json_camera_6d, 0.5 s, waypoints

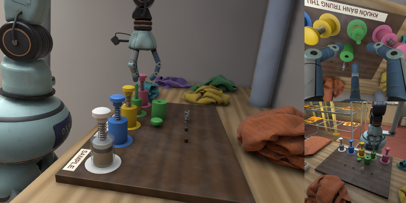R -37 -88 705, -4 95 31, 48 -26 84, 55, tips 0 -36 147, 30 18 147, -31 17 146. Base. Camera 297, 4 -95 -31
{"arm": {"position": [-0.037, -0.088, 0.705], "rotation": [-0.875, -0.187, 0.447, 0.483, -0.256, 0.837], "gripper": 0.055, "thumb": [0.000, -0.036, 0.147], "index": [0.030, 0.018, 0.147], "middle": [-0.031, 0.017, 0.146]}, "base": [0.000, 0.000, 0.000]}

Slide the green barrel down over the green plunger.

{"arm": {"position": [0.025, -0.047, 0.686], "rotation": [-0.875, -0.186, 0.447, 0.482, -0.257, 0.837], "gripper": 0.061, "thumb": [0.000, -0.038, 0.147], "index": [0.033, 0.019, 0.147], "middle": [-0.034, 0.019, 0.146]}, "base": [0.000, 0.000, 0.000]}
